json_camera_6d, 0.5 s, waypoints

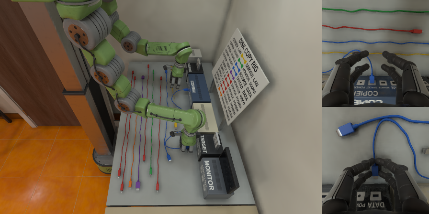R 126 209 942, -5 63 77, -2 -77 63, 0, tips 18 -7 146, 18 8 146, -18 14 147, -18 -15 147. L 84 -148 1153, -15 63 76, 0 -77 63, 30, tips 18 23 147, 18 -23 147, -18 -22 147, -18 23 147. Base. Camera 1677, 2 -63 -77
{"right": {"position": [0.126, 0.209, 0.942], "rotation": [-0.998, -0.022, -0.052, -0.016, -0.775, 0.632], "gripper": 0.000, "thumb": [0.018, -0.007, 0.146], "index": [0.018, 0.008, 0.146], "middle": [-0.018, 0.014, 0.147], "ring": [-0.018, -0.015, 0.147]}, "left": {"position": [0.084, -0.148, 1.153], "rotation": [-0.988, -0.094, -0.120, -0.003, -0.774, 0.633], "gripper": 0.030, "thumb": [0.018, 0.023, 0.147], "index": [0.018, -0.023, 0.147], "middle": [-0.018, -0.022, 0.147], "ring": [-0.018, 0.023, 0.147]}, "base": [0.000, 0.000, 0.000]}

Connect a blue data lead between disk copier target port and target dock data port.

{"right": {"position": [0.126, 0.209, 0.942], "rotation": [-0.998, -0.021, -0.052, -0.016, -0.775, 0.632], "gripper": 0.029, "thumb": [0.018, -0.022, 0.146], "index": [0.018, 0.022, 0.147], "middle": [-0.018, 0.021, 0.147], "ring": [-0.018, -0.021, 0.147]}, "left": {"position": [0.084, -0.147, 1.153], "rotation": [-0.989, -0.093, -0.115, -0.001, -0.774, 0.633], "gripper": 0.030, "thumb": [0.018, 0.022, 0.147], "index": [0.018, -0.023, 0.147], "middle": [-0.018, -0.023, 0.147], "ring": [-0.018, 0.022, 0.147]}, "base": [0.000, 0.000, 0.000]}
